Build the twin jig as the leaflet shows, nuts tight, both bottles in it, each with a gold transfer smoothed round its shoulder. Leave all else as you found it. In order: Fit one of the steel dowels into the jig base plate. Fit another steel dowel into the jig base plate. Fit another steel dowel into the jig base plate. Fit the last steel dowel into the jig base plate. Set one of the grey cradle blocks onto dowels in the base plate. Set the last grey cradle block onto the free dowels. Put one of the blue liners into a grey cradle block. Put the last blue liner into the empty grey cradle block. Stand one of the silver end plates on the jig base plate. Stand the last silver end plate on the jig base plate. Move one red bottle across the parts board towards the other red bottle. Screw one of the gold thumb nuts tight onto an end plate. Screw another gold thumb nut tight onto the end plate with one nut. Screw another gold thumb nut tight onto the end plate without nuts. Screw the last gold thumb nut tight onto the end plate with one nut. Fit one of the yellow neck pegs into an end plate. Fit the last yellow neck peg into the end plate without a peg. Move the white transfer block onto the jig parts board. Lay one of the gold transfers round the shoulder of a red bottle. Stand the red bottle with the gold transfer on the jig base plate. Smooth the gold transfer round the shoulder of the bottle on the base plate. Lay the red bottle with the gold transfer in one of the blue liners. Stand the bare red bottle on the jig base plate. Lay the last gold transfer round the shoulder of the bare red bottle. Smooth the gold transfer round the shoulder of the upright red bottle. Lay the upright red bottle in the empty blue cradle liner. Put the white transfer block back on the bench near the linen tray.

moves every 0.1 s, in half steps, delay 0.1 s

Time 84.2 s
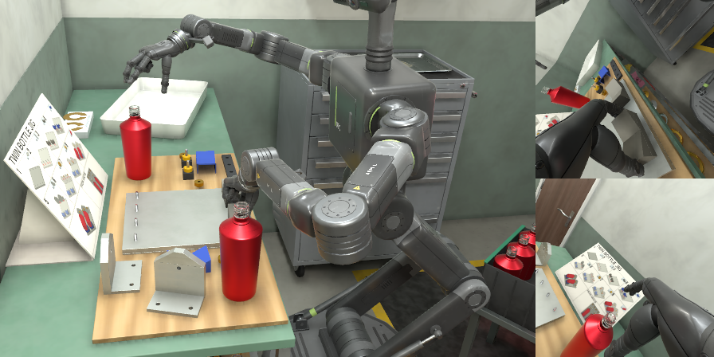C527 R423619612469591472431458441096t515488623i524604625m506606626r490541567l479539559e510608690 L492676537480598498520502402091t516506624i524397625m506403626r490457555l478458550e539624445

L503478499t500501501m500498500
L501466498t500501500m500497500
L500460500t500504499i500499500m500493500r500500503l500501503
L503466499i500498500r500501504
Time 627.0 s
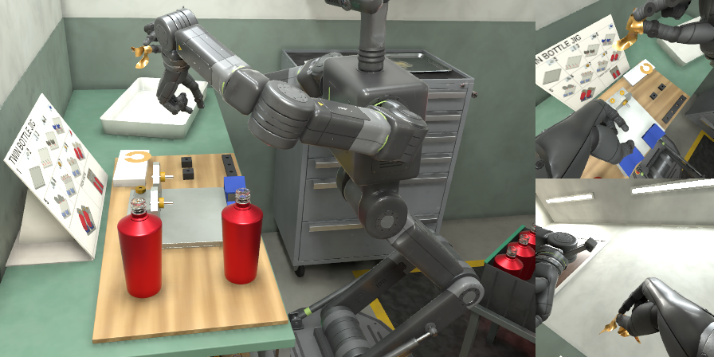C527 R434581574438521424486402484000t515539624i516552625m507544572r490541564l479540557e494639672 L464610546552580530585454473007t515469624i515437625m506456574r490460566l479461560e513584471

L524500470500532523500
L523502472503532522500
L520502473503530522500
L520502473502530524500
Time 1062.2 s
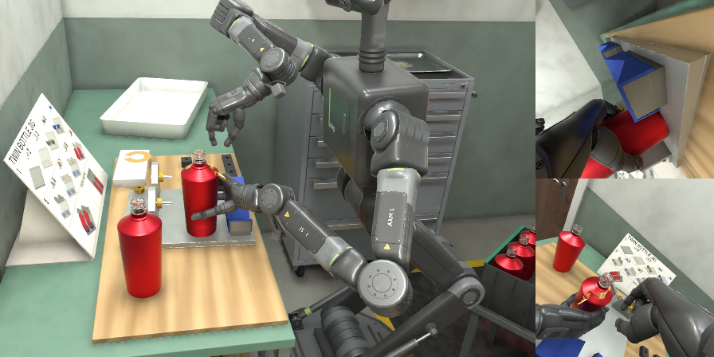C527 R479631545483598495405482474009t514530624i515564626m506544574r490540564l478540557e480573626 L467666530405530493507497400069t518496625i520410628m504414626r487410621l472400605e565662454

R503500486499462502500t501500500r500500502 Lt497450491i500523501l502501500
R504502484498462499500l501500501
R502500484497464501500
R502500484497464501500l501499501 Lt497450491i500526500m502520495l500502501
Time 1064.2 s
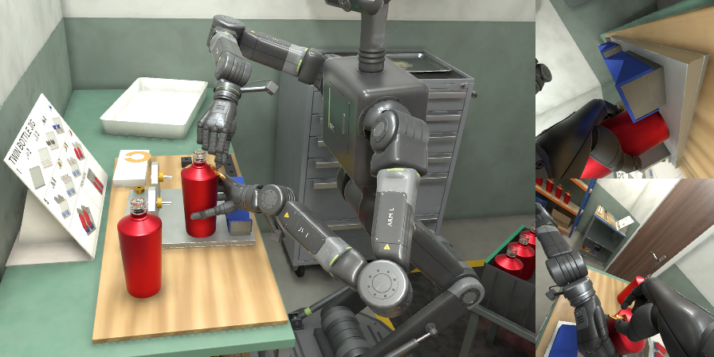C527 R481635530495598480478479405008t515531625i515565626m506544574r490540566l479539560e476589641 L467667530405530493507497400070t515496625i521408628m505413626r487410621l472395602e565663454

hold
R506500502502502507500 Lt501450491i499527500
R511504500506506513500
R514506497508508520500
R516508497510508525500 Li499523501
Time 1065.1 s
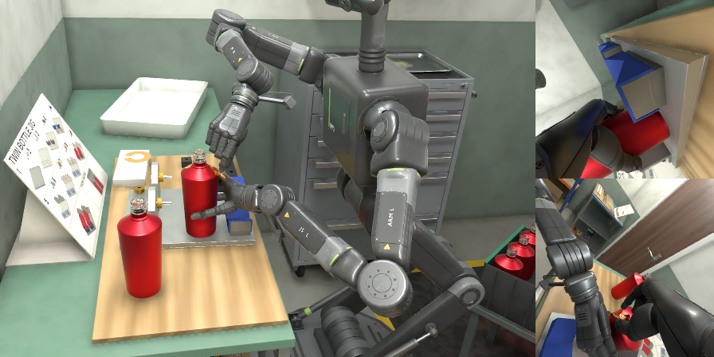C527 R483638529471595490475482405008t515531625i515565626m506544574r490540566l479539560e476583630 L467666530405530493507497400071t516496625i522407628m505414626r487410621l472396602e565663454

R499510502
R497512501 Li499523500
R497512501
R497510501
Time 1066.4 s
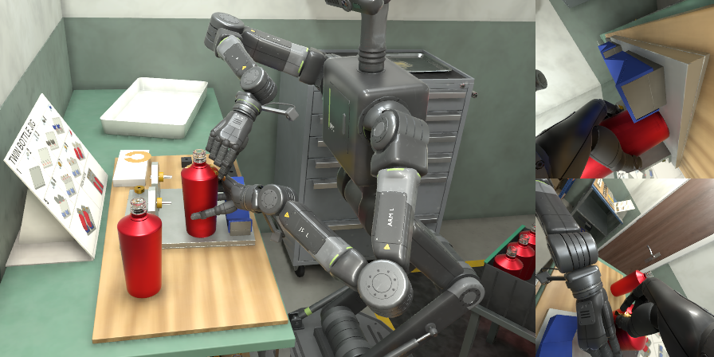C527 R482642529469595491474483405000t515538625i516559626m506544574r490540566l479539560e475585629 L467667530405530493507497400070t516496625i522408628m504413626r487410621l473398603e565663454

Rt500505500i500496500 Lt501451491i498527500l500499500
Ri500495500 Ll500509505
Rt499505500i500495500 Ll500505503
Rt500505499i501494499 Li499524500l500501500
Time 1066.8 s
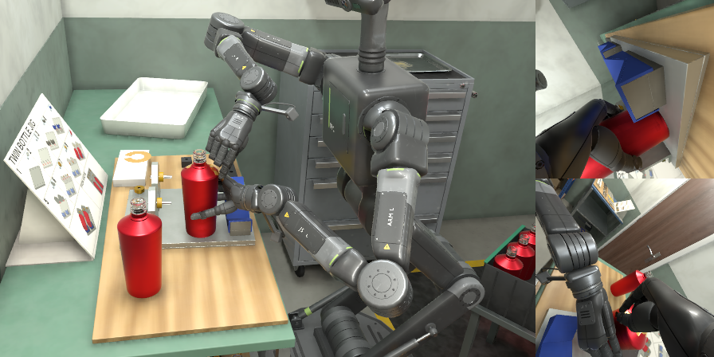C527 R482642529469595491474483405000t515542625i516555626m506544574r490540566l479539560e476585629 L467666530405530493507497400069t517496625i520410628m504414626r487410621l472400605e565663454

Rt500505499i501493498 Ll501501500
Rt500505498i501492498
Rt500508498i501491498m500500498r500501498l500501498
Rt501508498m500500497r500500497l500500497
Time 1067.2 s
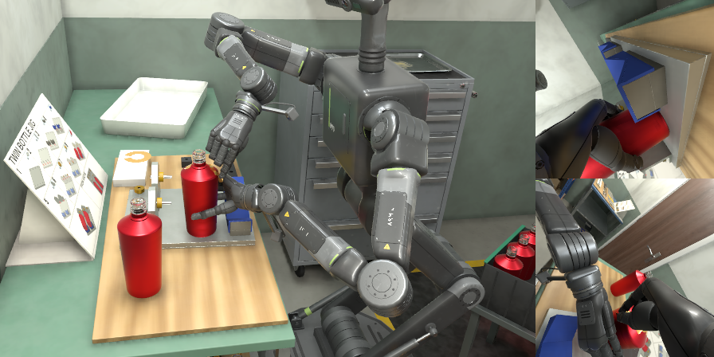C527 R482642529469595491474483405000t514543625i516553626m506544574r490540566l479539559e476585629 L467666530405530493507497400069t518496625i520410628m504414626r487410621l472400604e565663454

R500494500m500500497r500500497 Lt498450491i500523501m501521495l501503501
R499488497m500500497r500500497l500500498
R499484496t500502499i500499500m500500499r500501499l500501500
R499484496m500500501r500501501l500500501 Lt497450491i500526500l501502501
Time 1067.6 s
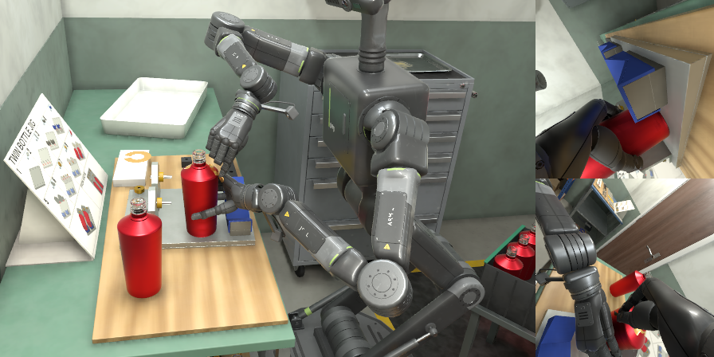C527 R482640528469595491474483405000t515541626i516552626m506544570r490540563l479540556e476584629 L467666530405530493507497400071t518497625i521408628m504414626r487410621l472400605e565663454

R499484496m500500503r500500502l500500502e506482496
R498484495t501505498i501496499r500500502e506482496
R499488497e504490495 Lt497450491i500523501l500501500
Re500500500
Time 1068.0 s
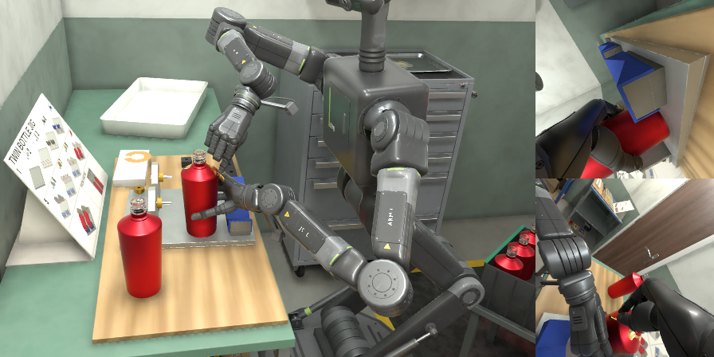C527 R482638527469595491474483405000t515541625i517552626m506544573r490540565l478540558e477581628 L467666530405530493507497400070t517496625i521409628m504414626r487410621l473399604e565662454

Ri500495498m500500499r500500499
Rt500505498l501500499 Li499527500
Rt501506498i501495498
Ri501494498m500500498r500500498l500500498
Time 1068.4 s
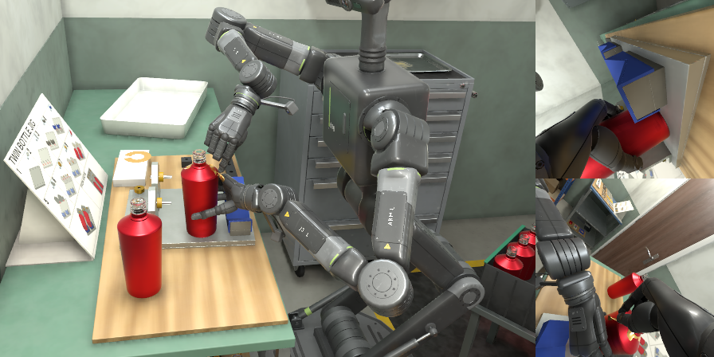C527 R482637527469595491474483405000t515541625i517552626m506544572r490540564l479540557e477582628 L467666530405530493507497400070t517497625i521410628m504414626r487410621l473399604e565662454

Rm500500497r500501498 Lt496449491i500523501
R501498504i501495498r500501498l500500498
R500498511501496503500m500500498r500501498
R502498518501492503500 Li499527500m501520495
R503496522501490504500i501495499
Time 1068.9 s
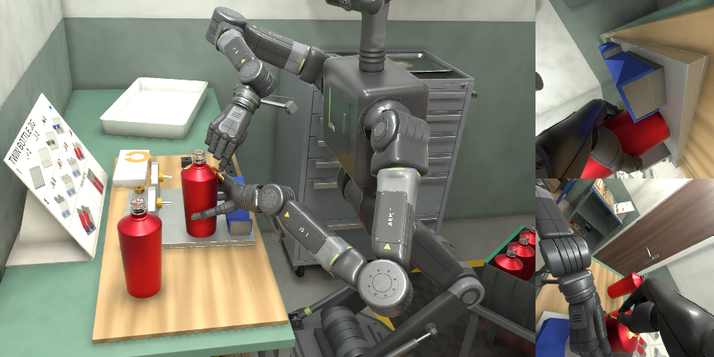C527 R482637528468594491477483404000t515541625i517553625m506544569r490541561l479540555e477582630 L467666530405530493507497400071t516497625i521408628m504415626r487410621l473399604e565662454

R502498524501490504500t500505498
R503500522501490503500l500501500 Li499522501
R502504518501490503500t500504498
R500510511499488502500i501496498
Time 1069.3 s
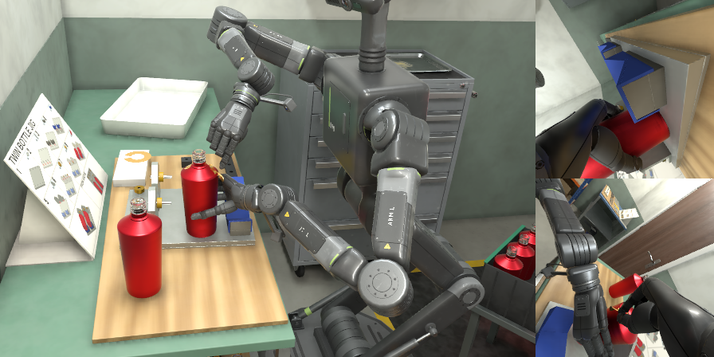C527 R482638532466594489485483403000t515541624i517552626m506544569r490541561l478540555e477582636 L467666530405530493507497400071t516497625i521407628m505414626r487410621l473399604e565662454

R499514504500488500500 Li500527500l500501500
R497516501500490500500
R498514499i500496499
R499508496500506500500 Li499522501
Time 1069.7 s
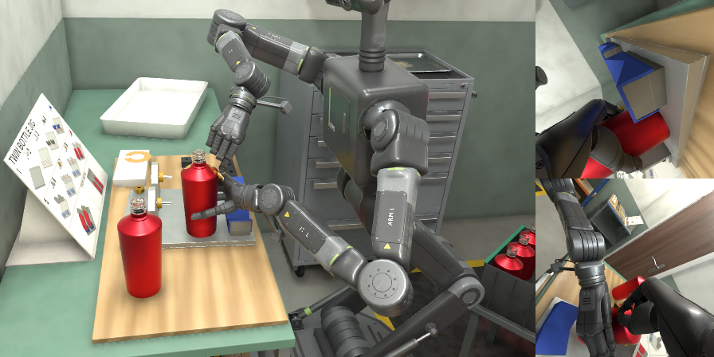C527 R481641533467593487491483402000t515541624i518553626m506544569r490541561l478540555e476585637 L467666530405530493507497400070t516497625i522411628m505414626r487410621l473399604e565662454

R502502490500516500500
R503498486500524500500
R502498484500528500500 Li499527500l499500500
R500498483500530500500t501507498i501495498e499492449
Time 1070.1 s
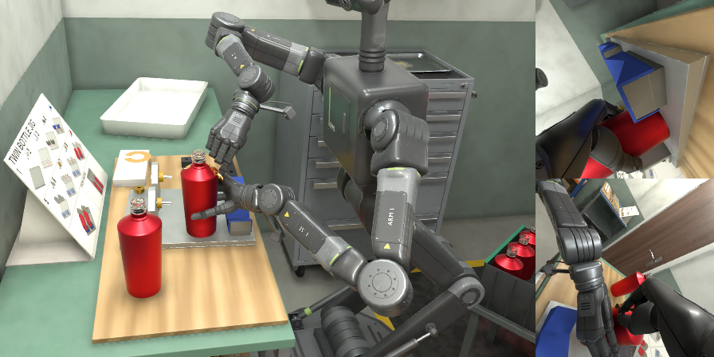C527 R481642530466594492476483404000t514541624i517552626m506544569r490541561l478540555e476585630 L467666530405530493507497400071t516497625i522408628m505414626r487410621l473399604e565662454

R500500483500532500500t501508499i501494498e503486444
R499500485499532502500 Li499522500
R497500486499532502500
R497498486500532500500t501508498
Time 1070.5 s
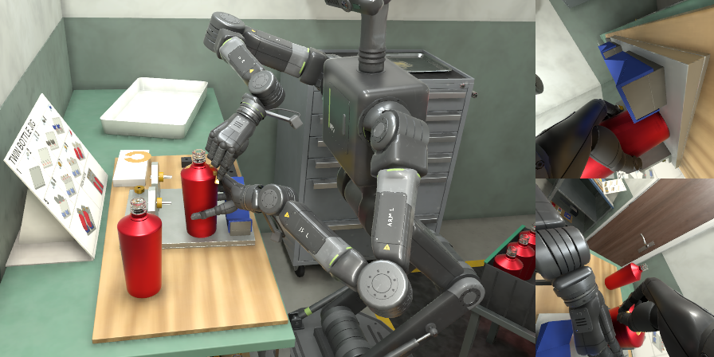C527 R481642526464593500455483413000t515542625i517553626m506544569r490541561l478540555e476583619 L467666530405530493507497400070t516497625i521410628m505414626r487410621l472398604e565663454

R497498486500532500500i500492498
R496498488500532500500
R494498487500530500500
R491496488500530500500
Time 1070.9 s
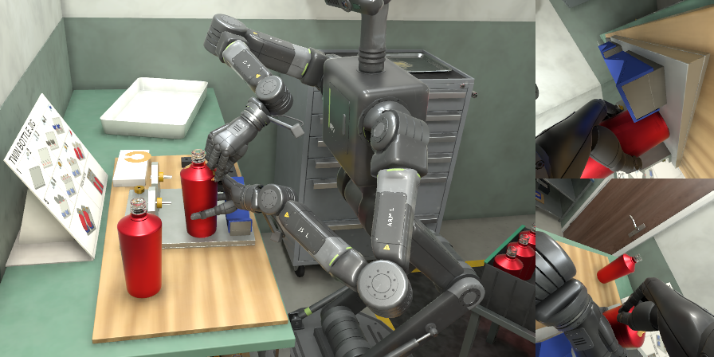C527 R480642523466594508436483425000t514541625i517551626m506544569r490541561l478540555e478583608 L467666530405530493507497400069t516497625i521410628m505414626r487410621l472398604e565663454

R491496488499528502500
R493498491499522502500
R496498494500516500500 Ll501500500
Re500510489
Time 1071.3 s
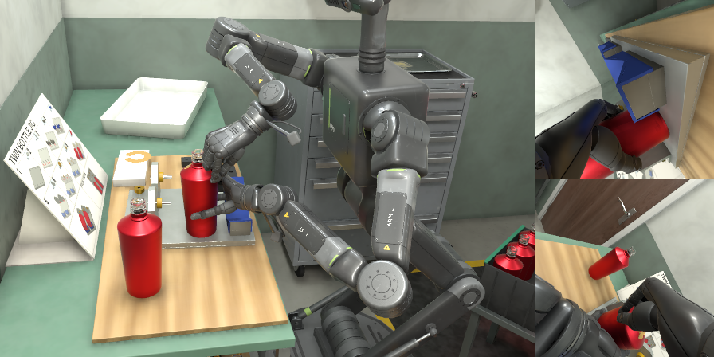C527 R478642521468594514424483437000t514541626i517551626m506544569r490541561l478540555e480583601 L467666530405530493507497400069t515497625i521410628m505414626r487410621l472398603e565663454

Ll500499500
hold
hold
R501498503
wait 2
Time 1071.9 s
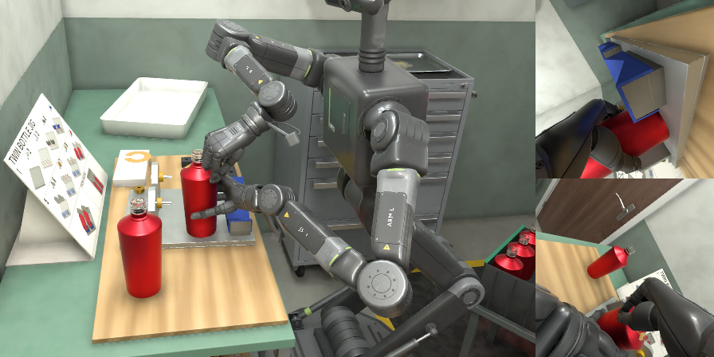C527 R478642521468594514424483438000t514541626i517551626m506544569r490541561l478540555e479584601 L467666530405530493507497400069t515496625i521410628m505414626r487410621l472396602e565663454

Lt500450491l499500500
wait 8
Lt501450491
R504498501
R510498502e500506494
R517492500e497518490
R518480498e496518492
R513468498
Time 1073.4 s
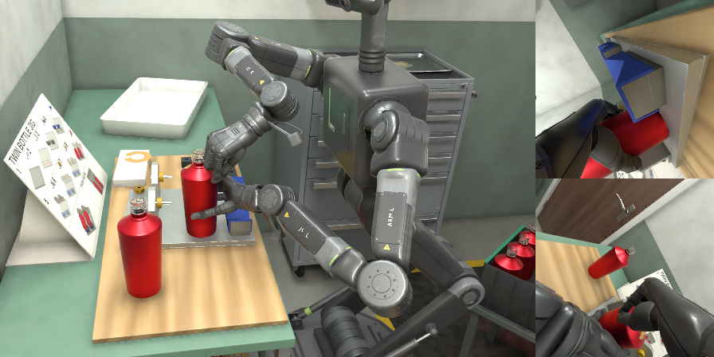C527 R480641521468594514424483438000t514541625i517551626m506544569r490541561l478540555e479587599 L467666530405530493507497400069t516496625i521410628m505414626r487410621l472396602e565662454

R508456501
R506448502t501503499i500498500m500500501r500500501l501499501e514458503
R504446501m500500502r500499502l501499502
R504446501t501504498i501497499m500500503r500499503
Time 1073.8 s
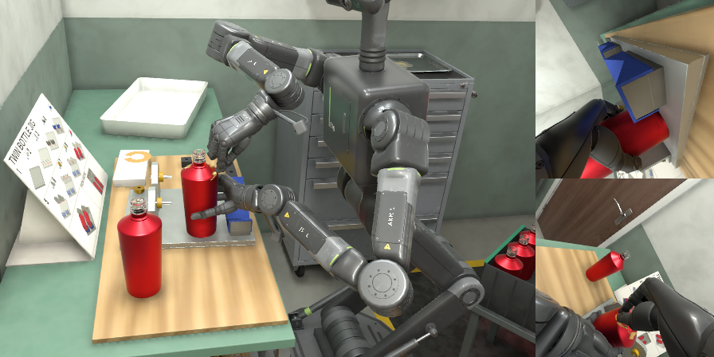C527 R481632520468594514424483438000t514541625i516553626m506544569r490541561l479540556e481580600 L467666530405530493507497400069t516496625i521410628m505414626r487410621l472396602e565663454

R504454501t501505498i501495498l500500502
R502462501t501506498i501494498m500500501r499500500l500500501
R501480503i501493498m500500499r500500499l500500499
R501492503m500500498r500501498 Lt501450491i499522501m500521495l499501501
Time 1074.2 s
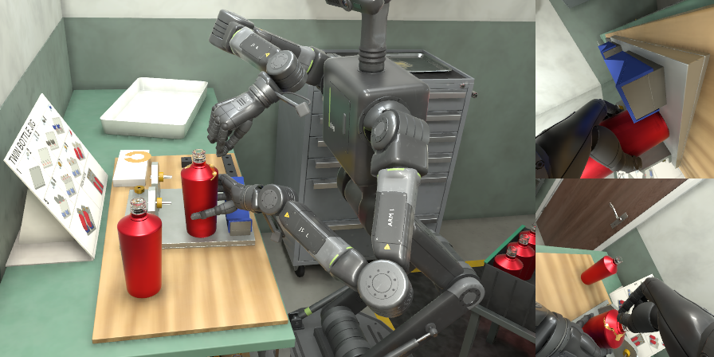C527 R482623520468594514424483438000t514542625i517553626m506544571r490541563l479539558e482577601 L467666530405530493507497400069t516496625i521410628m505414626r487410621l472396602e565663454

Ri501494498m500500498r500501498l500501498
Rt501505498i501496498r500500499
Rt501505498i501496499 Li499526500l499500500
R487496508496500499500t500496500i499504501m500500501r500500501l501499501
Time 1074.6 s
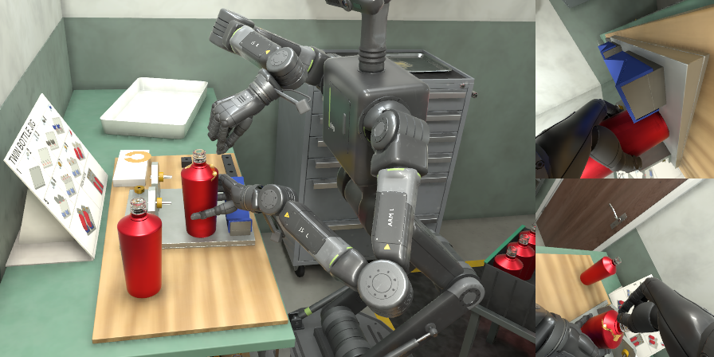C527 R482623520468594514424483438000t514541625i517552626m506544569r490541562l478540556e482577601 L467667530405530493507497400070t516496625i521408628m504413626r487410621l472396603e565663454

R464494510491498495500t500472503i498527503m500500503r500500502l500500502
R446492514486496491500t500451500i498548499m500500504r500499503l500500502 Li499523501
R436490517484494490500t501453497i500547496m500500504r500499503l500500502
R436490517484494490500i500529494m500500502r500500502e480524561
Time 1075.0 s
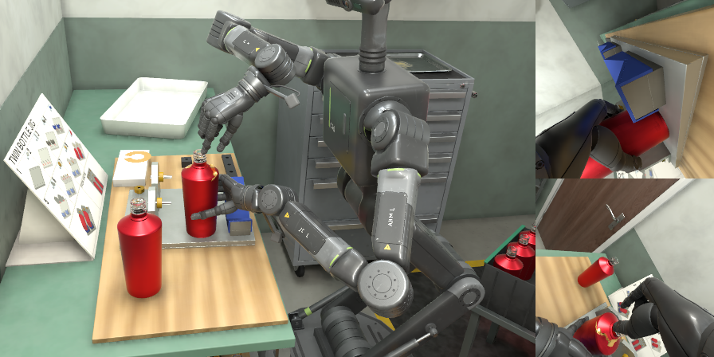C527 R473622521472596507424482438045t514506627i515588628m506544573r490540564l478540557e478581610 L467667530405530493507497400070t516496625i521408628m504413626r487410621l472396602e565663454

R436490517484494490500i500511497e485520558 Li499527500
R436490517484494490500t500497499r500500501l500499501
R436490517482494491500
R441490515484496492500 Li499523501
